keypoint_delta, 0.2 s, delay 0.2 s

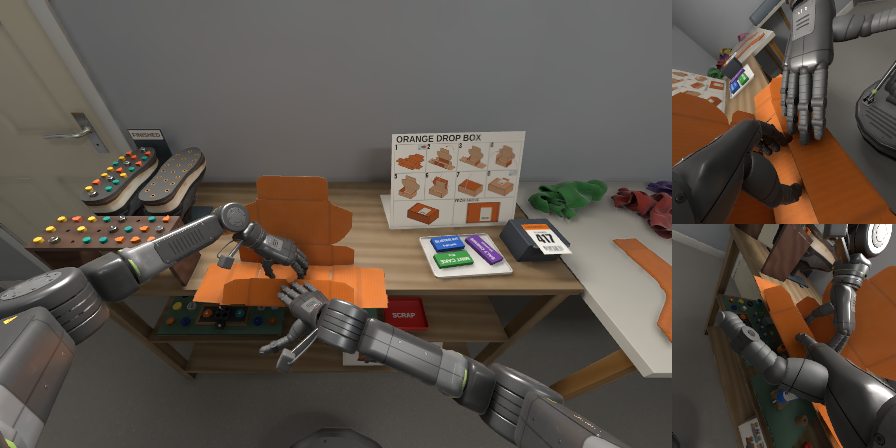R -72 603 281, -3 100 6, -62 -7 78, 96, tips 120 32 42, 26 143 97, 9 158 96, -15 149 93, -38 123 85. L -138 590 418, 0 100 1, -100 0 4, 59, tips 15 -10 124, 22 -84 126, 4 -84 125, -12 -84 121, -26 -82 111. Base. Head 0 42. Camera 1408, 0 69 73, 100 0 0

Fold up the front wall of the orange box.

R500512507507493483510509486i501501499m495498502r488486513l500501499 L500513499499499497490502497t501498501i499504500m501497501r500499500l499495499 B500500500
